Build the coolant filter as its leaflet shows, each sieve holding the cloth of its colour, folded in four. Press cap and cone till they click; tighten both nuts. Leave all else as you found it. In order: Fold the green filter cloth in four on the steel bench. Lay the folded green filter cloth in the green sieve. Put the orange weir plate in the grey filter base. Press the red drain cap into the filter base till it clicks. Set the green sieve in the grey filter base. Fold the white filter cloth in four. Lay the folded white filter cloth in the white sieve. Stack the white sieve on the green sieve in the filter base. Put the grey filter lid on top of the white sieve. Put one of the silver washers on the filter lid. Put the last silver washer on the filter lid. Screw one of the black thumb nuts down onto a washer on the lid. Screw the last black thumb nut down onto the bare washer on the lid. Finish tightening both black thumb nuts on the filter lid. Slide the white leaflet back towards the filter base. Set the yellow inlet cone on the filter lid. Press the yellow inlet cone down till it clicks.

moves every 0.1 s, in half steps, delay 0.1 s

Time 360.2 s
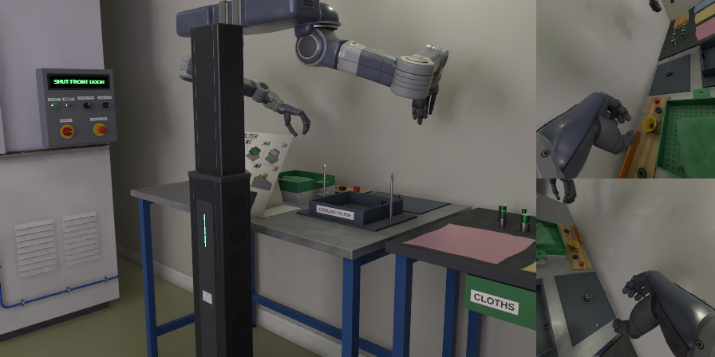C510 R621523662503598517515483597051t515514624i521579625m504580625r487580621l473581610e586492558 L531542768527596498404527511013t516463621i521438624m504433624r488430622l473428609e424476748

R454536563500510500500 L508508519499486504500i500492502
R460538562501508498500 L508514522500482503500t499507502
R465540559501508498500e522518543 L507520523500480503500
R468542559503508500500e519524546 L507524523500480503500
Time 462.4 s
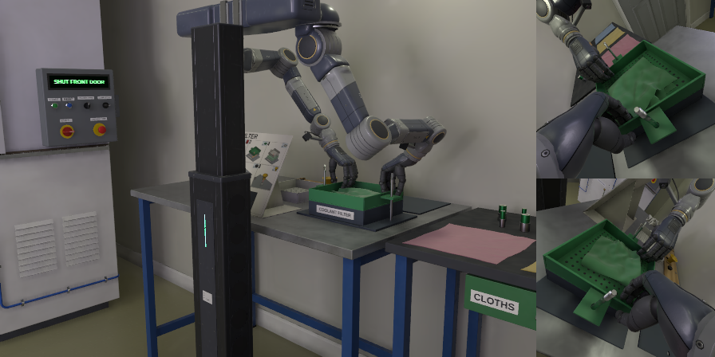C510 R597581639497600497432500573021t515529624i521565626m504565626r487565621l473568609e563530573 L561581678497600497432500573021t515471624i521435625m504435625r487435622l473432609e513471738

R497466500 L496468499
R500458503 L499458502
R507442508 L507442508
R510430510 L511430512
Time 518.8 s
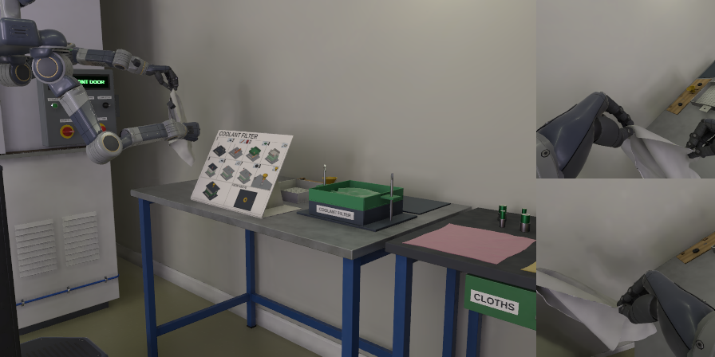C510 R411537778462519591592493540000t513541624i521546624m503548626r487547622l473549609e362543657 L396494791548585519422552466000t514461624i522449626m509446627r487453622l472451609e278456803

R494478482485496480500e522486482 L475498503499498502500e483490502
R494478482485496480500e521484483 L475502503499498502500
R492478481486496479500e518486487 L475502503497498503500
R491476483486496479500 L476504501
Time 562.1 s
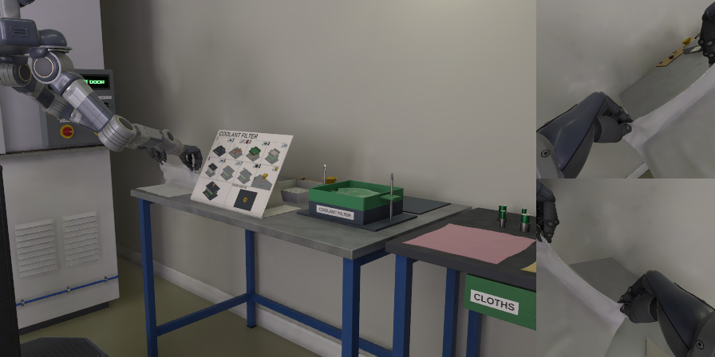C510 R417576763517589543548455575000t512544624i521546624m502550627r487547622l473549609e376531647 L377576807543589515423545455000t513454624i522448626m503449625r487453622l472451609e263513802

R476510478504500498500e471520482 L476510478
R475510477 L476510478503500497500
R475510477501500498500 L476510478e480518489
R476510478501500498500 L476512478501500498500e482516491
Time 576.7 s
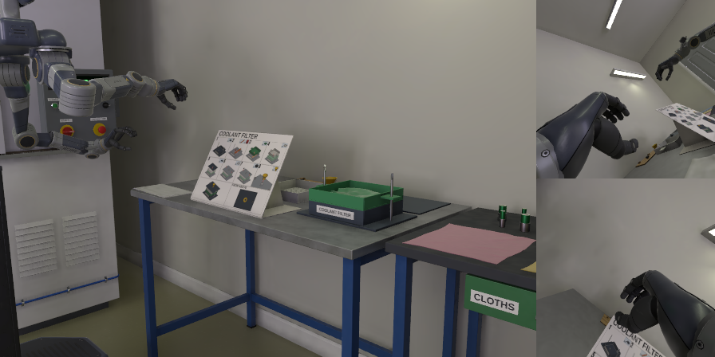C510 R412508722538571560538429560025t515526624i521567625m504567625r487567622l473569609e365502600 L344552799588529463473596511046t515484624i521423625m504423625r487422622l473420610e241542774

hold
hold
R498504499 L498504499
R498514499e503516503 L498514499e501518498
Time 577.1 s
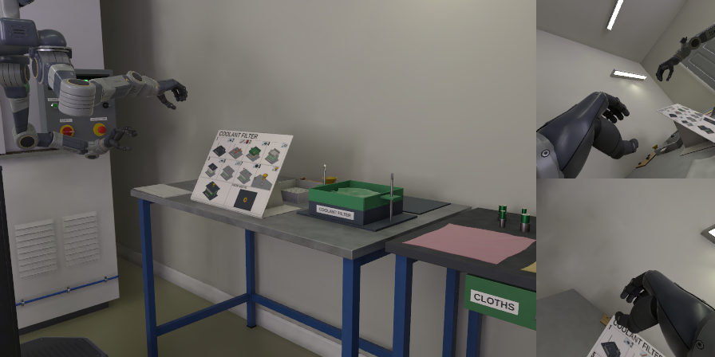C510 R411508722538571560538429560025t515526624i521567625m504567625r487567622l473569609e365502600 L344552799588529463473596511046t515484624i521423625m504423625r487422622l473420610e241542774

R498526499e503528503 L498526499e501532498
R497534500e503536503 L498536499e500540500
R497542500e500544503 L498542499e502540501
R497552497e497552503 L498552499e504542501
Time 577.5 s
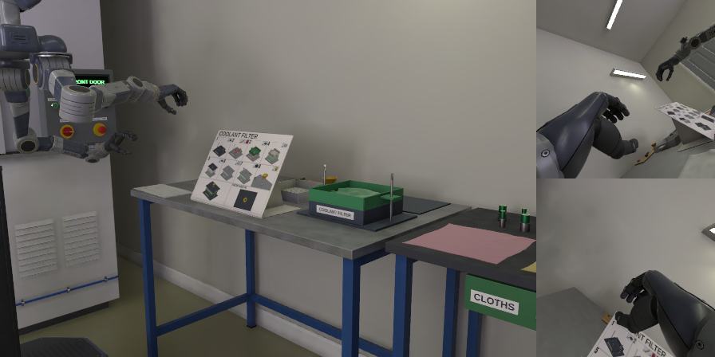C510 R412514722538571560538429560025t515526624i521567625m504567625r487567622l473569609e365507600 L344557799588529463473596511046t515484624i521423625m504423625r487422622l473420610e241548773

R497550497e499550502 L497550500e504542501
R498544499e500546503 L497544500e502542501
R498542499e502544501 L498542499e500540500
R498538499e503540503 L498538499e500540500
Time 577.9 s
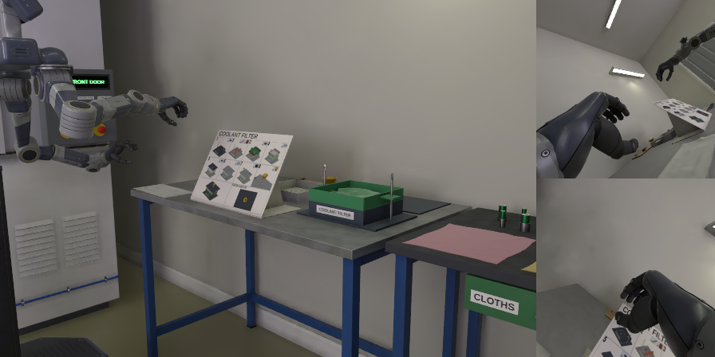C510 R411525722538571560537429560025t515526624i521567625m504567625r487567622l473569609e364518600 L344568799588529463473596511046t515484624i521423625m504423625r487422622l473420610e242557773

R498538499e503538503 L498538499e500540500
R496540499e502540501 L497540500e500540500
R496540499e502542501 L497540500e500540500
R498538499e503540503 L498538499e499540502
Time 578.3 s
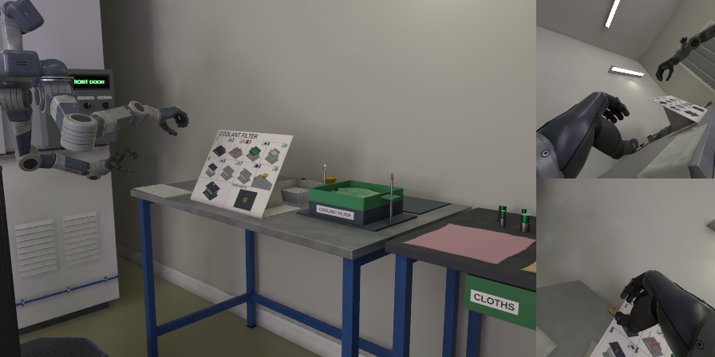C510 R411534722538571560537429560025t515526624i521567625m504567625r487567622l473569609e364527600 L344578799588529463473596511046t515484624i521423625m504423625r487422622l473420610e242566773

R498540499e502542501 L498540499e500540500
R498540499e502542501 L498540499e500540500
R498538499e502540501 L498538499e500540500
R498538499e503540503 L497538500e500540500
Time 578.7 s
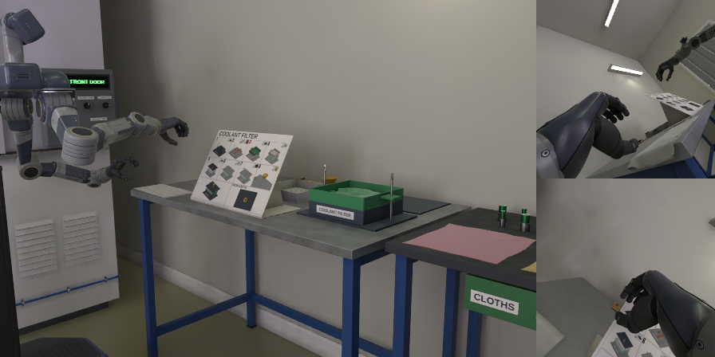C510 R411543722538571560538429560025t515526624i521567625m504567625r487567622l473569609e364537600 L344587799588529463473596511046t515484624i521423625m504423625r487422622l473420610e242575773

R497538500e503540503 L497538500e500540500
R497538500e503538503 L498538499e500540500
R498538499e502538501 L498538499e500540500
R497534497e503536500 L498536499e497540500
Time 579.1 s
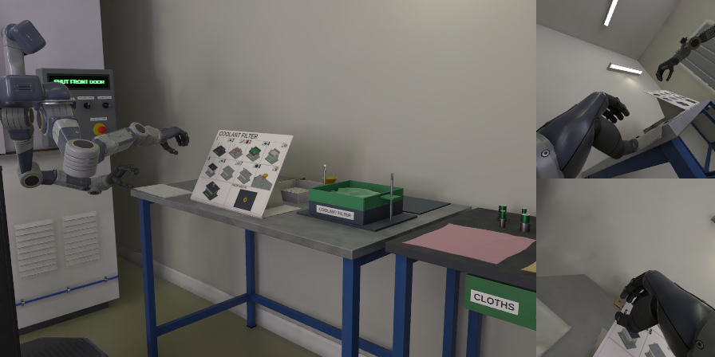C510 R411552722538571560538429560025t515526624i521567625m504567625r487567622l473569609e364545600 L344595799588529463473596511046t515484624i521423625m504423625r487422622l473420610e241585773

R497526497e506528499 L498526499e496538499
R498514499e507516501 L498514499e497524500
hold
hold
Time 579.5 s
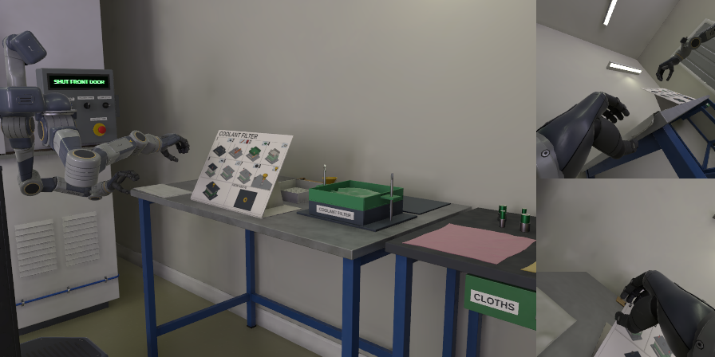C510 R411558722538571560538429560025t515526624i521567625m504567625r487567622l473569609e365551600 L344602799588529463473596511046t515484624i521423625m504423625r487422622l473420610e241592773

hold
hold
L509502495
L520504491
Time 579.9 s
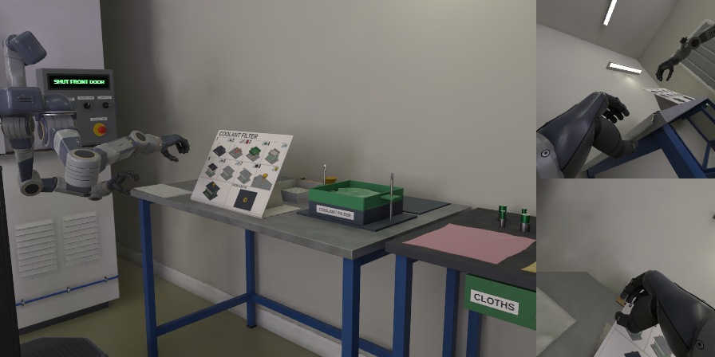C510 R411558722538571560538429560025t515526624i521567625m504567625r487567622l473569609e365551600 L345602798588529463473596511046t515484624i521423625m504423625r487422622l473420610e241592773

L524504489
L523504490500498500500
L522504489
L521504486
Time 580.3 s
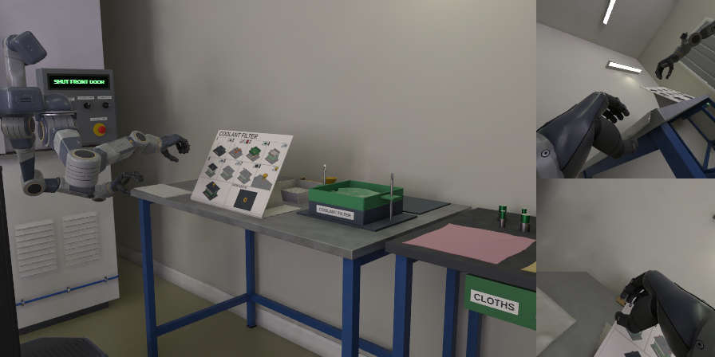C510 R412558722538571560538429560025t515526624i521567625m504567625r487567622l473569609e365551600 L350603796589529464473596511046t515484624i521423625m504423625r487422622l473420610e244592774

L519502489
L515500491
L512498494
L511498493
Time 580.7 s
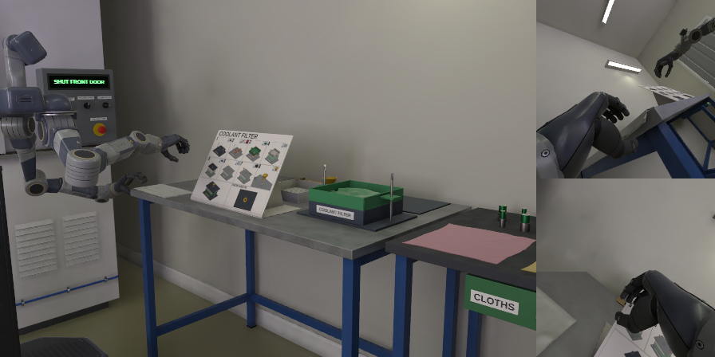C510 R412558722538571560538429560025t515526624i521567625m504567625r487567622l473569609e365552600 L354603794589529464473596511046t515484624i521423625m504423625r487422622l473420610e246592774

L511498493
L512500492
L512500492
L511500493
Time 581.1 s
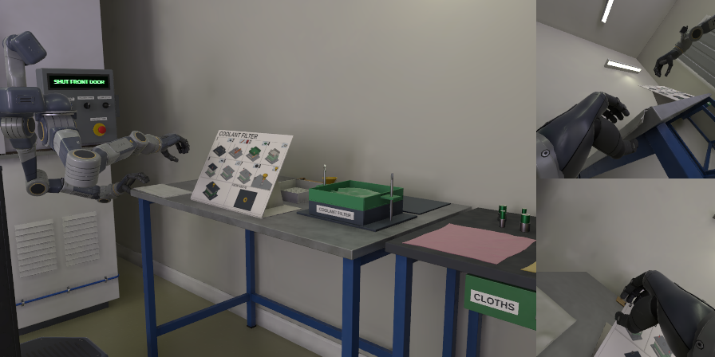C510 R412558722538571560538429560025t515526624i521567625m504567625r487567622l473569609e365552600 L357603793589529464473596511046t515484624i521423625m504423625r487422622l473420610e248593774

L507498495
L501498498
hold
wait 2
Lt500495500i500504500m500504500r500504500l500502500
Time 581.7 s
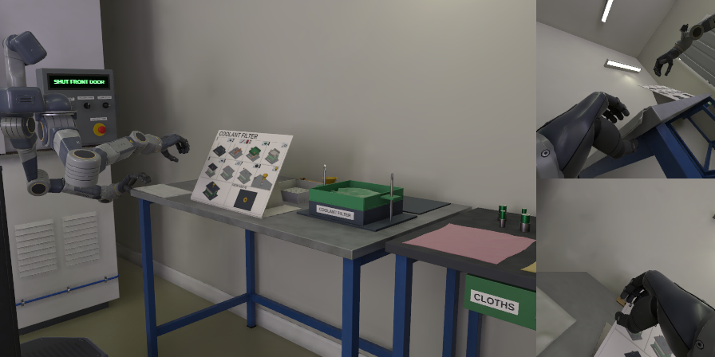C510 R412558722538571560538429560025t515526624i521567625m504567625r487567622l473569609e365552600 L359603792589529464473596511046t515484624i521423625m504423625r487422622l473420610e249592775

L497498500t500494500i500505500m500505500r500505500l500503500
L496496502t500494500i500505500m500505500r500505500
Lt500495500i500505500m500505500r500505500l500503500
L497496500t500496500i500505500m500505500r500505500l500503500
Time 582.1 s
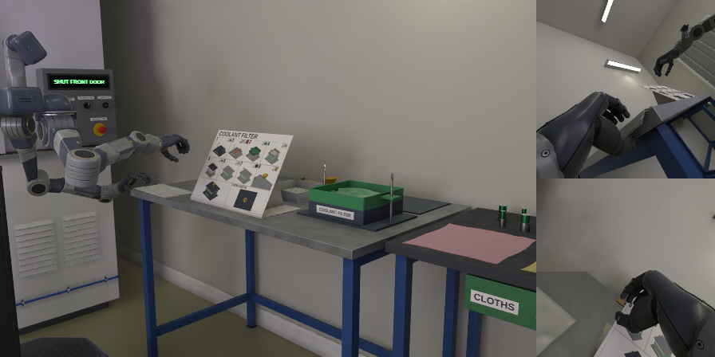C510 R412558722538571560538429560025t515526624i521567625m504567625r487567622l473569609e365552600 L358603793589529464473596511035t515478624i521428625m504428625r487427622l473423610e249592775

Lt500496500i500505500m500505500r500505500
L497496500t500496500i500505500m500505500r500505500l500503500
Lt500496500i500505500m500505500r500505500l500503500
L496496499t500501500i500505500m500505500r500505500l500503500
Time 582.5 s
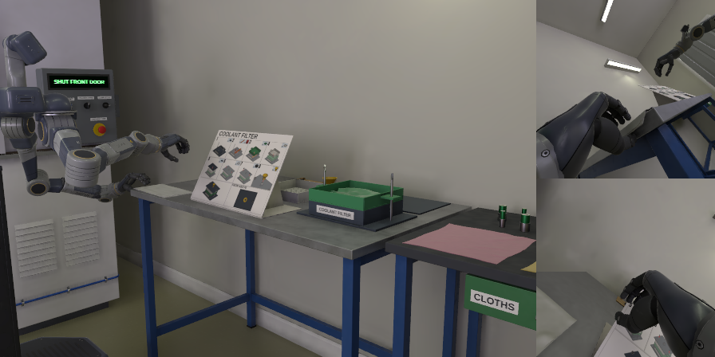C510 R412558722538571560538429560025t515526624i521567625m504567625r487567622l473569609e365552600 L358602793589529464473596511026t515475625i521434626m504434625r487433622l473426610e248592775

L496494499i500506500m500505500r500505500l500504500
L497494500i500506500m500505500r500505500l500504500
Li500506500m500505500r500505500l500504500
L497496500i500506500m500505500r500506500l500505500
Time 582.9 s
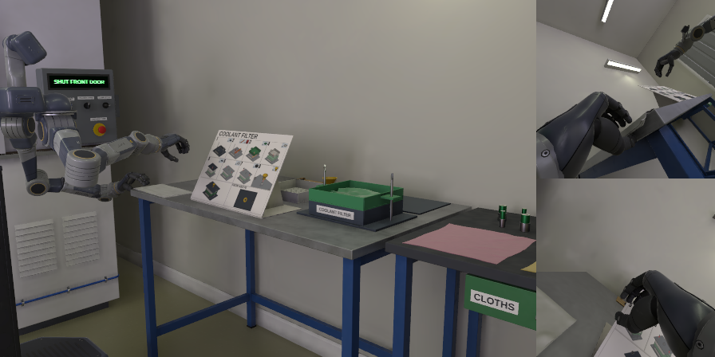C510 R412558722538571560538429560025t515526624i521567625m504567625r487567622l473569609e365552600 L358602793589529464473596511019t515476625i521442626m504441625r487440622l473431610e248592775

L497496500i500506500m500505500r500506500l500505500
L497498500i500506500m500505500r500506500l500506500
Li500506499m500505500r500506500l500506500
Li500507498m500505500r500506500l500506500
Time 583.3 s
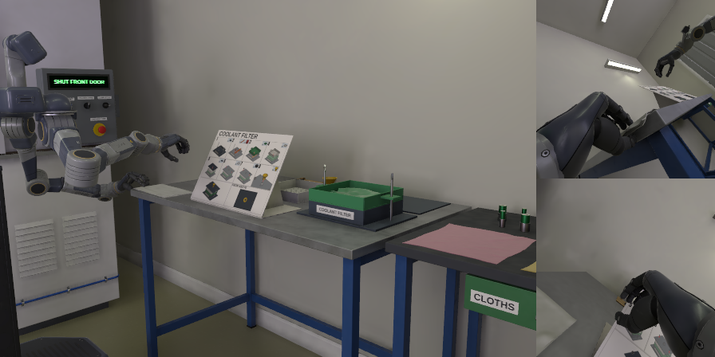C510 R412558722538571560538429560025t515526624i521567625m504567625r487567622l473569609e365552600 L358601793589529464473596511014t515476625i521447626m504446626r487447622l473437610e248592775

Lm500505500r500506500l500506499
Lt500496500i500502500l500507499
Lt501479495i498511496m500504497l500509500
Lt504463486i497520491m501508495
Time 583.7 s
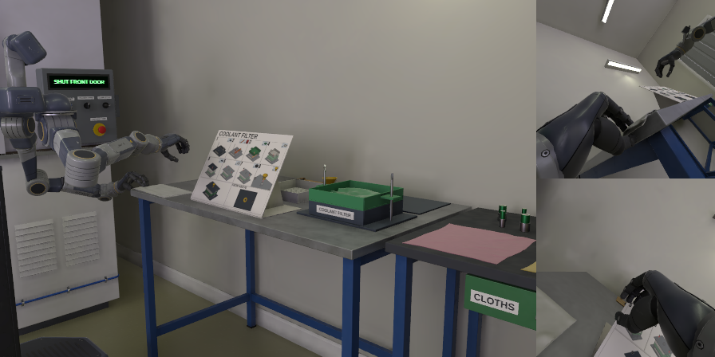C510 R412558722538571560538429560025t515526624i521567625m504567625r487567622l473569609e365552600 L358601793589529464473596511009t515474625i522449626m504451626r487453622l472445609e248592775

Lt506456477i497527485m501512493
hold
Li496527485m500514493
Lt505463479
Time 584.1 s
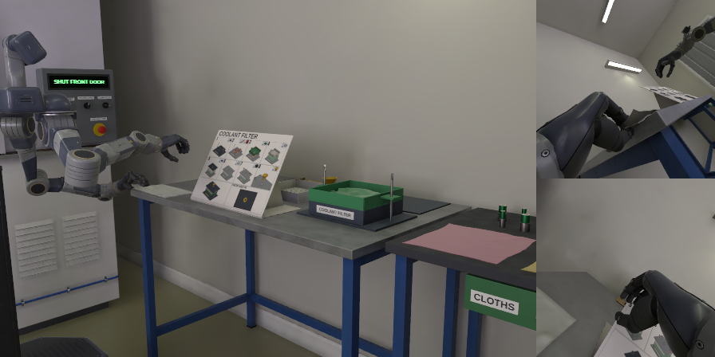C510 R412558722538571560538429560025t515526624i521567625m504567625r487567622l473569609e365552600 L358601793589529464474596511000t516463622i521449626m505451625r487453622l473451610e248592775

Lt505462479m501515492
hold
L498500499t505462478
L500496497t505462478
L501492496
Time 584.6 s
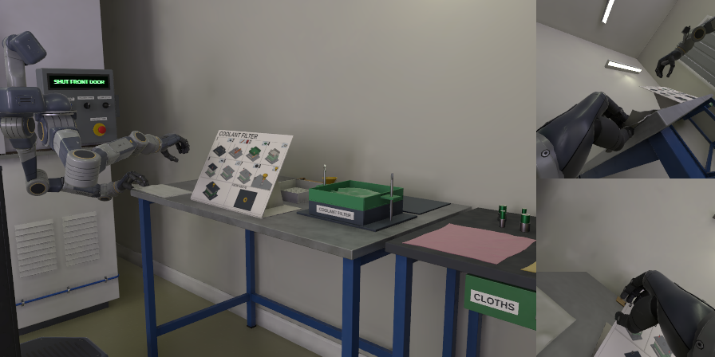C510 R412558722538571560538429560025t515526624i521567625m504567625r487567622l473569609e365552600 L358601793589529464474596511000t516462623i522449626m503452626r487453622l473451610e248592775

L501490496
L501488496
L502486494
L505484491503502503500
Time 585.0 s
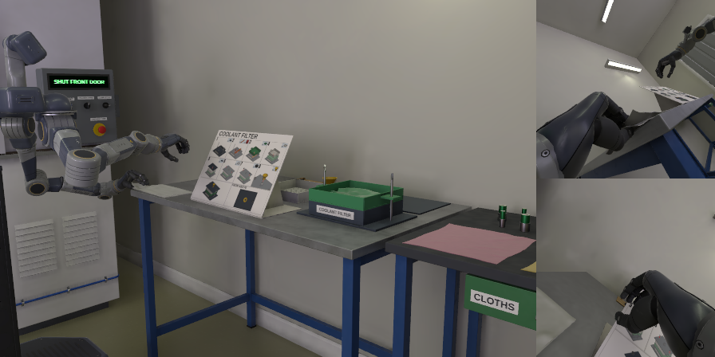C510 R411558722538571560538429560025t515526624i521567625m504567625r487567622l473569609e365552600 L358599793589529464473596511000t516462623i522449626m503452626r487453622l473451610e247592775

L510478485507502511500t505461478
L513476487513500518500t504466482i496525487m502512493
L513474487515502520500t503473488i497521490m502510495
L513476484515502520500t501480492i497517492m501508496
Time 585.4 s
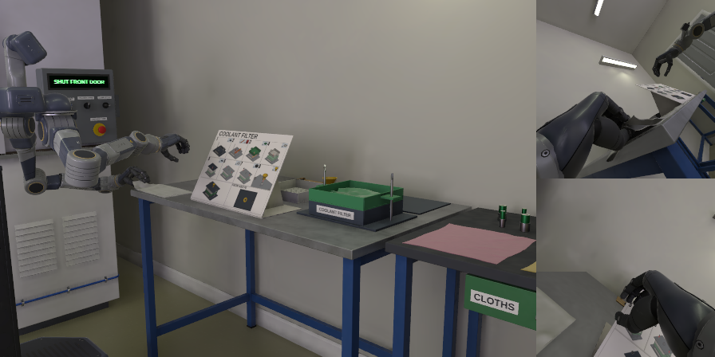C510 R412558722538571560538429560025t515526624i521567625m504567625r487567622l473569609e365552600 L360595791586538465466592517000t516462623i522449626m503452626r487453622l473451610e245591776

L514476483515502520500t501483494i498516493m501507496
L514474486516502518500
L514474486516502518500
L514476483517502521500
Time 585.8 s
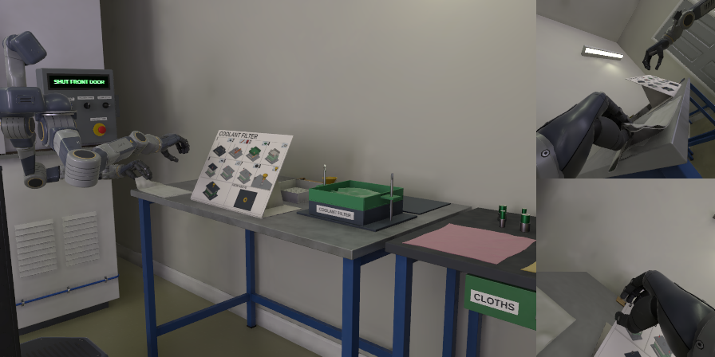C510 R412558722538571560538429560025t515526624i521567625m504567625r487567622l473569609e365552600 L364590788577556470451582529000t515463623i517449625m502453626r487453622l473451610e242583786

L518480478517502521500
L520484478518502522500
L522484476518504525500
L522484476518504525500
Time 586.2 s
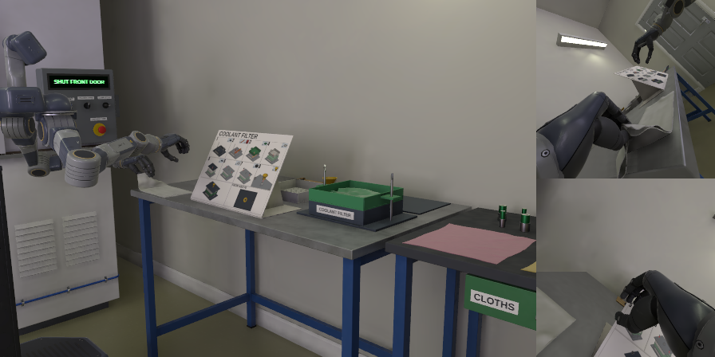C510 R412558722538571560538429560025t515526624i521567625m504567625r487567622l473569609e365552600 L367587784567570476440570539000t515463623i517449625m502453626r487453622l473451610e243573795

L522484476518502522500
L523484475518502522500
L523484475520502523500
L522484476520502523500
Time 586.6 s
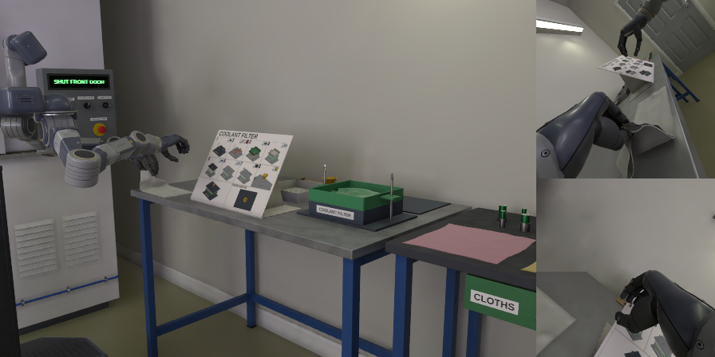C510 R412558722538571560538429560025t515526624i521567625m504567625r487567622l473569609e365552600 L372585779552584486430552549000t515463623i517449625m503453626r487453622l473451610e251553807

L522484476517502524500
L518486481515502520500
L507492488
hold
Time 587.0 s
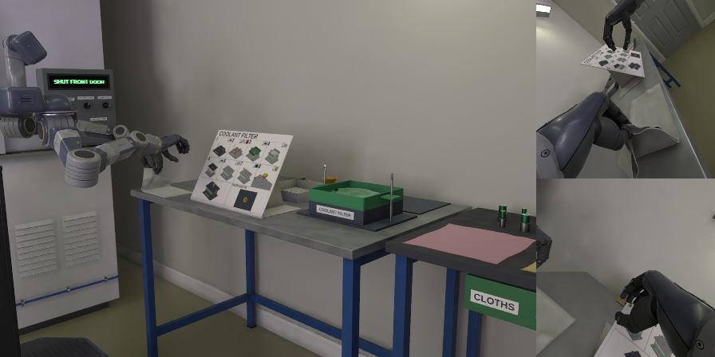C510 R412558722538571560538429560025t515526624i521567625m504567625r487567622l473569609e365552600 L377582774536593498424531557000t515463623i517449625m503453626r487453622l473451610e265529810

L497500500500500500500
hold
L497498500
hold
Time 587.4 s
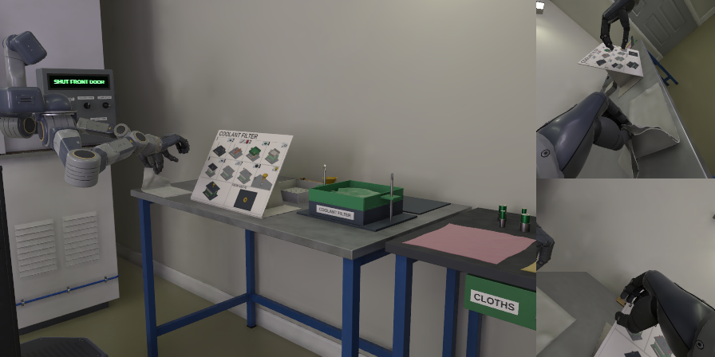C510 R411558722538571560538429560025t515526624i521567625m504567625r487567622l473569609e365552600 L377582774535593498423531557000t515463623i517449625m503453625r487453622l473451610e266529810

hold
L497498500
hold
L497498500
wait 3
R497492500e503494503 L497492500e500496500
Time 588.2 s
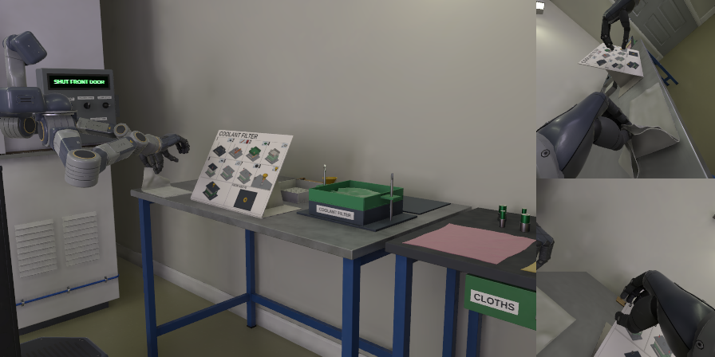C510 R412558722538571560538429560025t515526624i521567625m504567625r487567622l473569609e365552600 L377582775536593498423531557000t515463623i517449625m503453625r487453622l473451610e265529810

R497482500e503486503 L497482500e500486500
R496472499e502476501 L496474499e500476500
R496464499e502466501 L497466497e503468500
R498456499e503458503 L498456499e503462500
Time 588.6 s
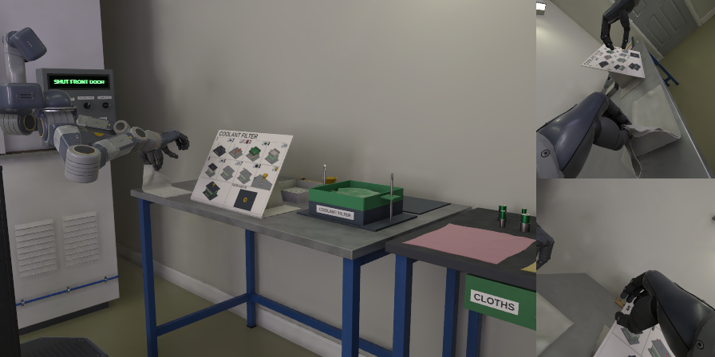C510 R411553722538571560538429560025t515526624i521567625m504567625r487567622l473569609e365548600 L376577775536593498423531557000t515463623i517449625m503453625r487453622l473451610e265526810

R498450499e506452502 L498448499e503456500
R498452499e506452502 L497450500e500456500
R497456500e503458503 L497456500e500460500
R497456500e503458503 L498458499e503460500
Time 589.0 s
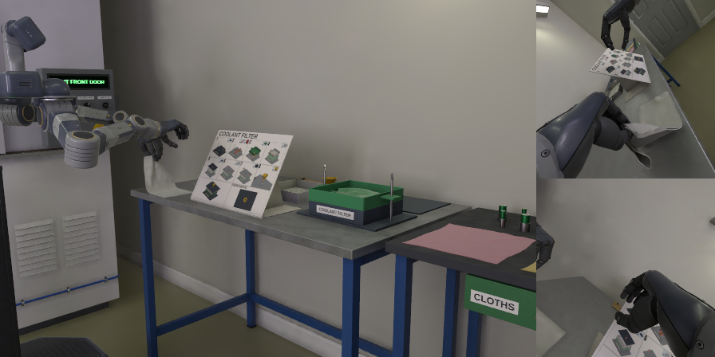C510 R412543722538571560538429560025t515526624i521567625m504567625r487567622l473569609e365538600 L376567775536593498423531557000t515463623i517449625m503453625r487453622l473451610e265516810

R497456500e503458503 L498458499e503460500
R498456499e503460503 L497456500e500460500
R498462499e500466503 L496462499e500466500
R497458497e502460501 L497458497e500462500
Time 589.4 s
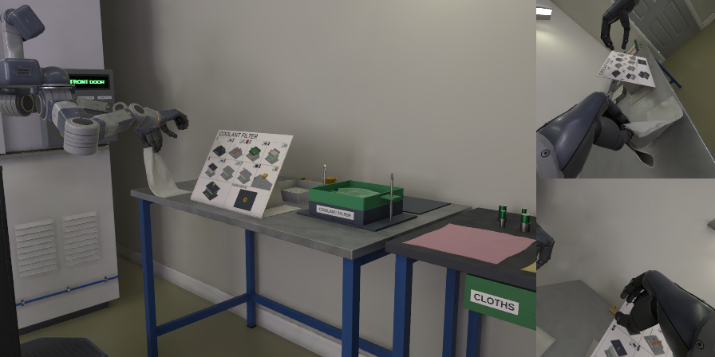C510 R412534722538571560538429560025t515526624i521567625m504567625r487567622l473569609e365529600 L376558775536593498423531557000t515463623i517449625m503453625r487453622l473451610e265507810

R496462499e502462501 L498460499e503464500
R497460500e503462503 L497460500e503464500
R498460499e503462503 L497462500e503464500
R498462499e503464503 L497462500e503464500
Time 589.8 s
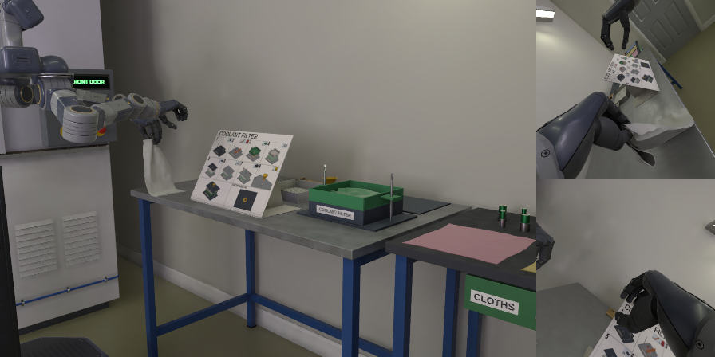C510 R412525722538571560538429560025t515526624i521567625m504567625r487567622l473569609e365520600 L376549775536593498423531557000t515463623i517449625m503453625r487453622l473451610e265498810

R497464500e503466503 L497464497e503466500
R497464500e502466504 L497462497e503466500
R496462499e500464503 L497462500e503466500
R497456497e502460501 L497458500e503462500
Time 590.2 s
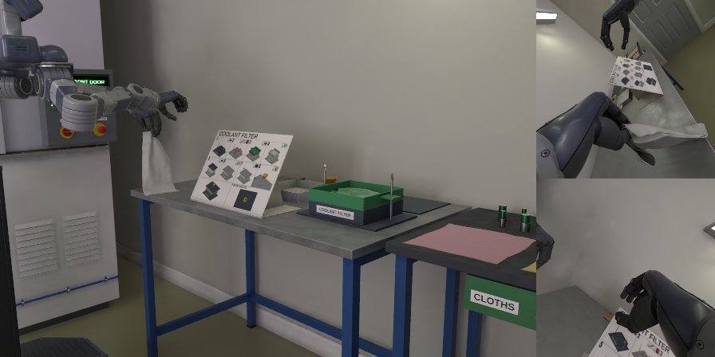C510 R412516722538571560538429560025t515526624i521567625m504567625r487567622l473569609e365510600 L376540775536593498423531557000t515463623i517449625m503453625r487453622l473451610e265488810

R496458499e503460503 L497458500e503462500
R497462500e503462503 L497462497e503464500
R497462500e503462503 L497460497e503464500
R498460499e503462503 L498460499e503464500
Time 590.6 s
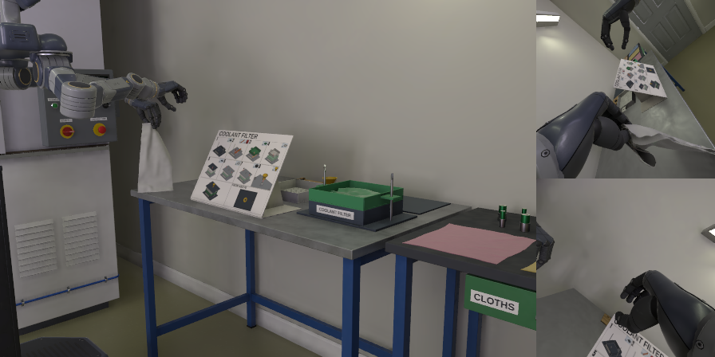C510 R411509722538571560538429560025t515526624i521567625m504567625r487567622l473569609e365503600 L376532775536593498423531557000t515463623i517449625m503453625r487453622l473451610e265481810

R498462499e503464503 L497462500e503466500
R498464499e500468503 L497466500e501468498
R496472499e497472503 L496472499e503470500
R496482499e497482503 L496482499e503480500
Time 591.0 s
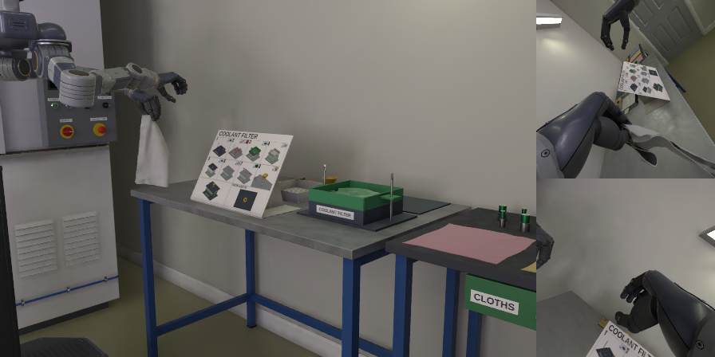C510 R412501722538571560538429560025t515526624i521567625m504567625r487567622l473569609e365495600 L377525775536593498423531557000t515463623i517449625m503453625r487453622l473451610e265473810

L497492500e500494500
R497496500 Le500502500
L498496499
hold
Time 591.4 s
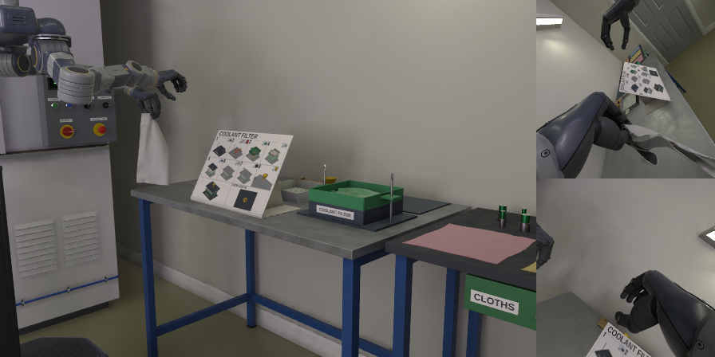C510 R412499722538571560538429560025t515526624i521567625m504567625r487567622l473569609e364493600 L376523775536593498423531557000t515463623i517449625m503453625r487453622l473451610e265470810

hold
hold
hold
hold
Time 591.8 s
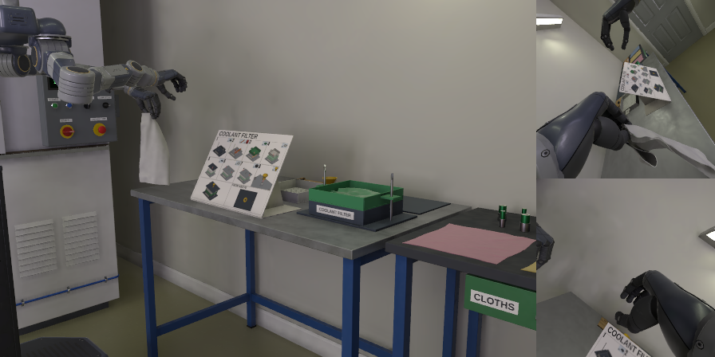C510 R411499722538571560538429560025t515526624i521567625m504567625r487567622l473569609e364493600 L376523775536593498423531557000t515463623i517449625m503453625r487453622l473451610e265470810

hold
hold
hold
hold
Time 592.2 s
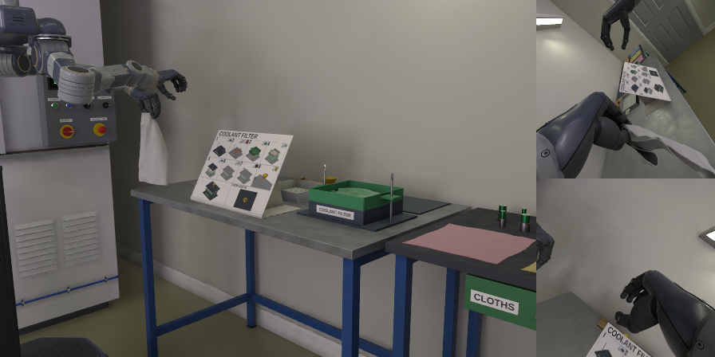C510 R412499722538571560538429560025t515526624i521567625m504567625r487567622l473569609e365493600 L377523775536593498423531557000t515463623i517449625m503453625r487453622l473451610e265470810

hold
hold
hold
hold
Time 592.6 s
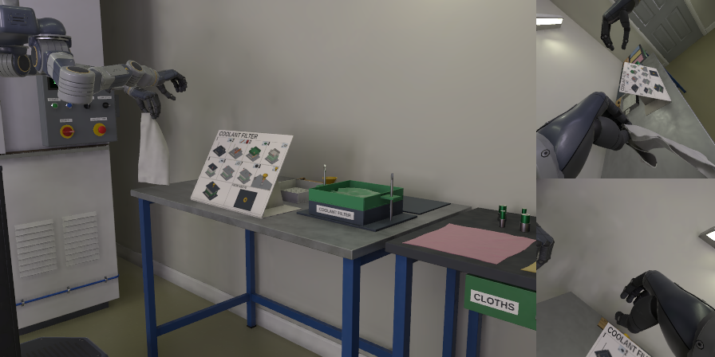C510 R412499722538571560538429560025t515526624i521567625m504567625r487567622l473569609e365493600 L376523775536593498423531557000t515463623i517449625m503453625r487453622l473451610e265470810

hold
hold
hold
hold
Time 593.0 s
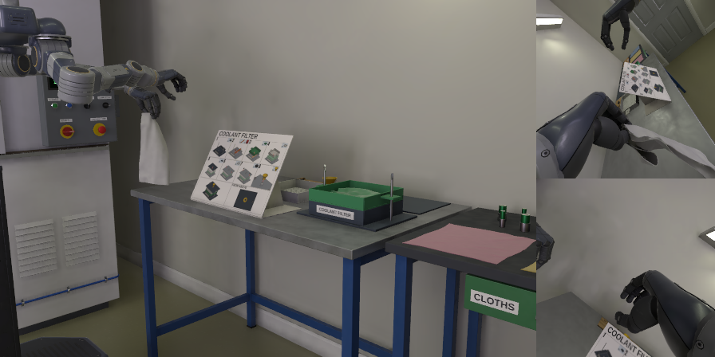C510 R412499722538571560538429560025t515526624i521567625m504567625r487567622l473569609e365493600 L376523775536593498423531557000t515463623i517449625m503453625r487453622l473451610e265470810

hold
hold
hold
hold
